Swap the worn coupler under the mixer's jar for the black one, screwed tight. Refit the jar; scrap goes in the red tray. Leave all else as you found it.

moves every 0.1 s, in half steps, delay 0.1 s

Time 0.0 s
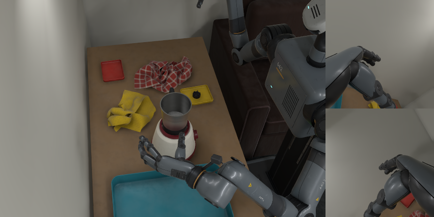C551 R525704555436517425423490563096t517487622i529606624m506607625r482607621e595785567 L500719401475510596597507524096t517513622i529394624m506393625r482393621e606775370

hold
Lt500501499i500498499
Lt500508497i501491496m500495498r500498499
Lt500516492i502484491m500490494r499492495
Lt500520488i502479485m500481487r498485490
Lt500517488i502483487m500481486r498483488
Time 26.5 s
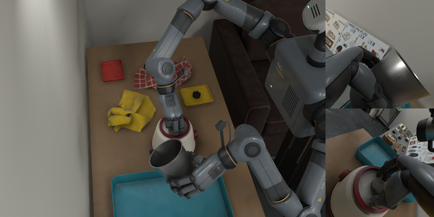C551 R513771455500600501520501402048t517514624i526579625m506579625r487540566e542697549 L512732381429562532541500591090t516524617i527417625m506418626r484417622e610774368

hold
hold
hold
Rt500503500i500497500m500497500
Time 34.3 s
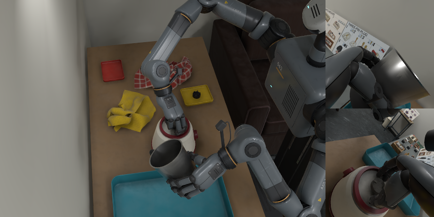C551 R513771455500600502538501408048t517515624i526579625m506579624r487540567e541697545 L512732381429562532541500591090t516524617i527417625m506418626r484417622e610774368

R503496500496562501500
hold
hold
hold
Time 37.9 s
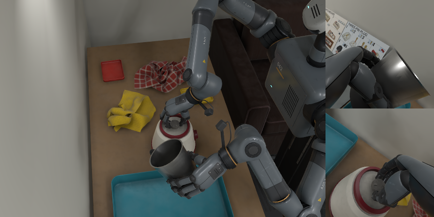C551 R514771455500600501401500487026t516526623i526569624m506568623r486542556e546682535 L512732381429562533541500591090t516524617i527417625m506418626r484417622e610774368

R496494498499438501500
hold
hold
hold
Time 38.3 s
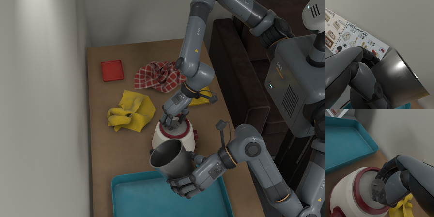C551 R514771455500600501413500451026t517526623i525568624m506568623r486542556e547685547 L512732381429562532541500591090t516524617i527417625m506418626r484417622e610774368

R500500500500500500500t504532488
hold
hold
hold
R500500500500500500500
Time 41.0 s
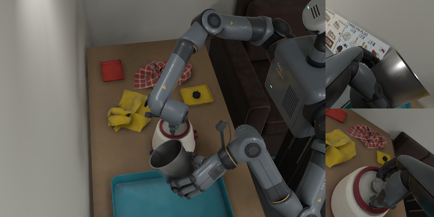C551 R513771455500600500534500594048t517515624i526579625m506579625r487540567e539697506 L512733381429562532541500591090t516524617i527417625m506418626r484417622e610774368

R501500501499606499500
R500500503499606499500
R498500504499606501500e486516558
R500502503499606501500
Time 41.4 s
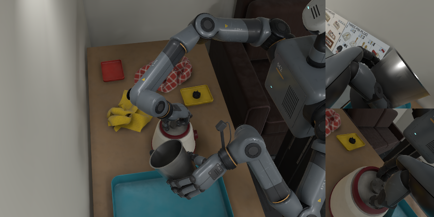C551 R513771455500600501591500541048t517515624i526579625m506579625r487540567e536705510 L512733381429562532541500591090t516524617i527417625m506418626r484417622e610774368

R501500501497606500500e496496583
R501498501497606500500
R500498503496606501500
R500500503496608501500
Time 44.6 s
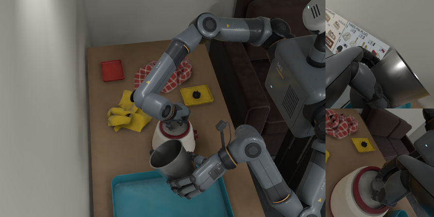C551 R513771455500600499565500576025t517526623i526569625m506566624r487542557e537703508 L512732381429562532541500591090t516524617i527417625m506418626r484417622e610774368

R500496500501390501500t502522493i499486496m500492497
R500496500503390503500t502523493i499485496m500490497
R500496500501392501500t502525492i499484495m500489496e519446520
R499496501501392501500
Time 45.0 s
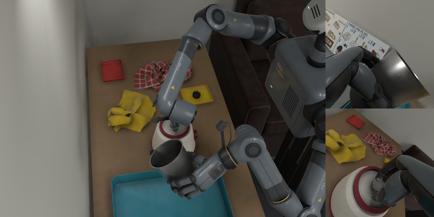C551 R514771455501600500490500600025t517526623i526569625m506567624r486542556e541693506 L512732381429562532541500591090t516524617i527417625m506418626r484417622e610774368

R499496499500392503500
R499496499499392501500
R499496499500394500500t504526492
R497494497501394501500
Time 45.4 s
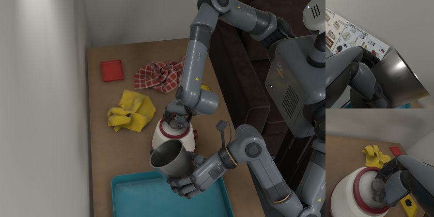C551 R514771455501600500422501562025t516526623i526569624m506567624r486542556e544683515 L512732381429562533541500591090t516524617i527417625m506418626r484417622e610774368

R497494497500394503500
R499494499499394501500
R499496499500394500500
R499496499500400500500
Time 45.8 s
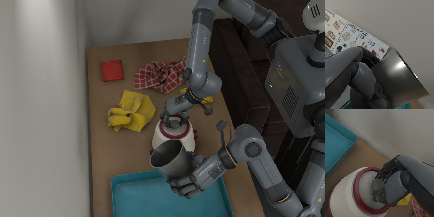C551 R514771455501600501401501487025t515526623i525568624m506566624r486542556e546681535 L512732381429562533541500591090t516524617i527417625m506418626r484417622e610774368

R499494499499436501500
Rt505526491i499486496m500491496
hold
hold
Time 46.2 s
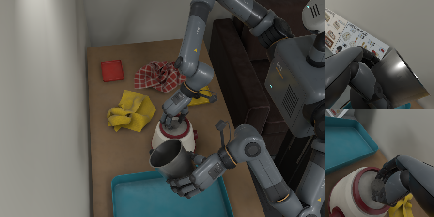C551 R513771455500600501413500451025t517525624i525568624m506566624r486542556e547685547 L512732381429562532541500591090t516524617i527417625m506418626r484417622e610774368

R501500499500500500500
hold
R501498499
hold
R501500499500500500500
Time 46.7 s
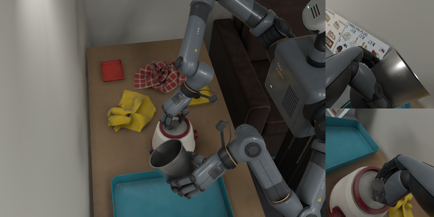C551 R513771456500600501413500450025t517526623i525568624m506566624r486542556e547685548 L512732381429562532541500591090t516524617i527417625m506418626r484417622e610774368

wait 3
Rt503524492i499486496m500492497
R500496497t502512498i499493499m500496499
R499494496499504499500t500499500i500501500m500500501
Rm500501500
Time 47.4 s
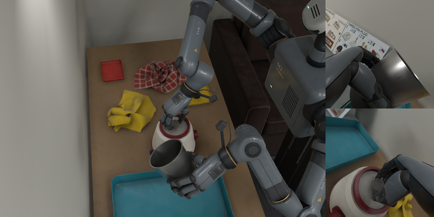C551 R513771456500600501414500450025t517525623i525569625m506566624r486542556e548685548 L512732381429562532541500591090t516524617i527417625m506418626r484417622e610774368

R500496497499510499500t500500499i500502500m500502500
R503498497499546499500t500500499i500503500m500503499
R503498497500586500500t501499500i500504500m500504500
R502498496500604500500t501492500i501509500m500509500r500499504e487478402
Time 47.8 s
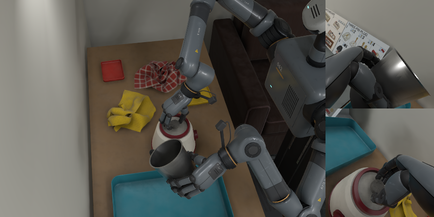C551 R513771455501600500407501463031t516521623i526571625m506569624r486542556e547684545 L512732381429562532541500591090t516524617i527417625m506418626r484417622e610774368

R501500499500608500500t501491500i501507500m500509500r500499505
R501502501500610500500t500494500m500507500r500499505
R501502504501610501500r500499506
R503502503501610499500r500499505e491524415
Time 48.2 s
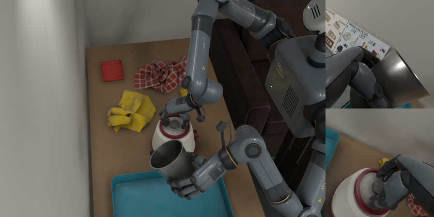C551 R513770454501600499408501539048t517514623i526579625m506578624r487541561e544682525 L512733380429562532541500591090t516524617i527417625m506418626r484417622e610774368

R503502500501610499500t500501500r500499504
R503500500500608500500
R503502503500608500500r500500501
R501502504500608500500
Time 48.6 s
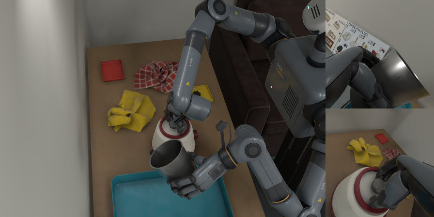C551 R513770454500600499465501594048t517514623i526579625m506579624r487540566e542689510 L512733380429562532541500591090t516524617i527417625m506418626r484417622e610774368

R500502503500606500500
R500500503499606499500e486542494
R501500501499606499500
R501500501499606499500
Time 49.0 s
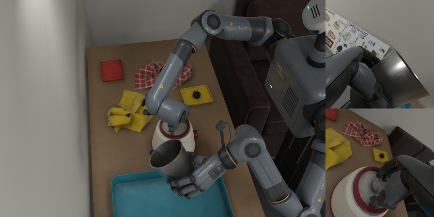C551 R513771455500600500543500590048t517514623i526579625m506579624r487540566e539699505 L512733381429562532541500591090t516524617i527417625m506418626r484417622e610774368

R500500503499606499500
R498500504499606501500
R500500503499606501500e491502572
R501500501497606500500
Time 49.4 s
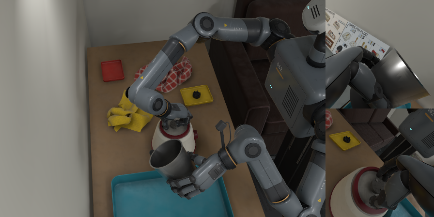C551 R513770455500600501595500532048t517514623i526579625m506579624r487540566e535705513 L512733381429562532541500591090t516524617i527417625m506418626r484417622e610774368

R501500501497606500500
R501500504497606500500
R500498503496608501500e520476600
R501496501496608501500
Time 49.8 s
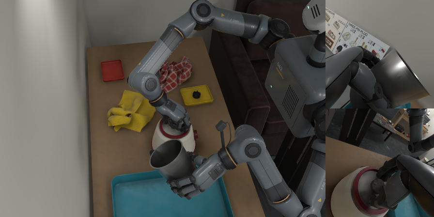C551 R513771455500600501589500455048t517514623i526579625m506579624r487540566e536704532 L512733381429562533541500591090t516524617i527417625m506418626r484417622e610774368

R501496501497606503500
R504498502497606503500
R503498500496600501500
R503496500496562501500
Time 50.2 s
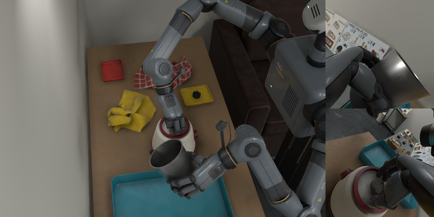C551 R513771455500600502529501404048t517514623i526579625m506579624r487540566e543696549 L512732381429562533541500591090t516524617i527417625m506418626r484417622e610774368

hold
hold
hold
R501500501t500503500i500497500m500498500
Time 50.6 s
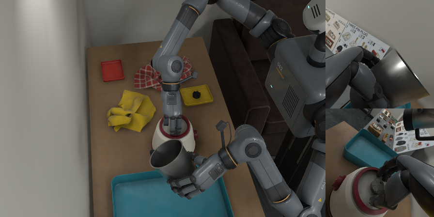C551 R513770455500600500502500400048t517514623i526579625m506579624r487540566e546692553 L512732381429562532541500591090t516524617i527417625m506418626r484417622e610774368

Rt500508500i499492500m500492500
R503500500t500512500i499488500m500489500
Rt500511500i499489500m500489500
Rt500504500i500498500m500499500
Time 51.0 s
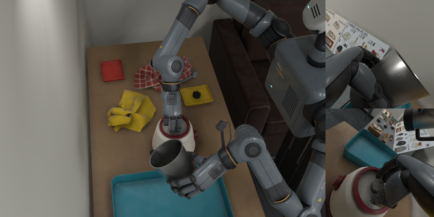C551 R513771455500600500502500400034t517521623i526572625m506572624r487540566e546692553 L512732381429562532541500591090t516524617i527417625m506418626r484417622e610774368

R500500500500494500500t501517495i499492497m500495497r500500498
R501500501501456501500t503532488i499485495m500489495r500500497
R500500500503416500500t504537484i498481493m500485493e468540464
R500500497501396499500t504535486m500485494r500500497
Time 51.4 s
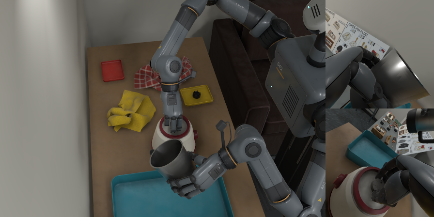C551 R513771455500600500515500401027t517526623i526570624m506568623r487540565e544695552 L512732381429562532541500591090t516524617i527417625m506418626r484417622e610774368

R501500499501392499500t505536485i498477493m500482494r500500497
R503500497500392500500m500483494
R503500497503394500500r500500497
R503500497503392500500t505535485i498479493m500485494e486512398
